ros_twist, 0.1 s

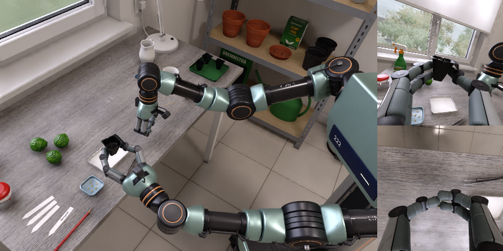R 659 -341 51, 1 2 -100, 61 79 2, 0, tips 0 -9 129, 12 4 130, -12 6 131. L 777 -134 215, 52 -84 14, -85 -50 16, 25, tips 0 22 146, 12 -21 147, -12 -20 146. Camera 769 394 860, -23 -66 -71, -97 22 12

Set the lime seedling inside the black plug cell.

right_twist: {linear: {x: 0.043, y: 0.065, z: 0.130}, angular: {x: 0.31, y: -0.06, z: -0.59}}
right_gripper: {position: 0.000}
right_thumb: {thumb_x: 0.000, thumb_y: 0.000, thumb_z: 0.000}
right_index: {index_x: 0.000, index_y: 0.000, index_z: 0.000}
right_middle: {middle_x: 0.000, middle_y: 0.000, middle_z: 0.000}
left_twist: {linear: {x: -0.004, y: -0.006, z: 0.001}, angular: {x: -0.11, y: 0.08, z: -0.01}}
left_gripper: {position: 0.010}
left_thumb: {thumb_x: 0.000, thumb_y: 0.000, thumb_z: 0.000}
left_index: {index_x: 0.000, index_y: 0.000, index_z: 0.000}
left_middle: {middle_x: 0.000, middle_y: 0.000, middle_z: 0.000}
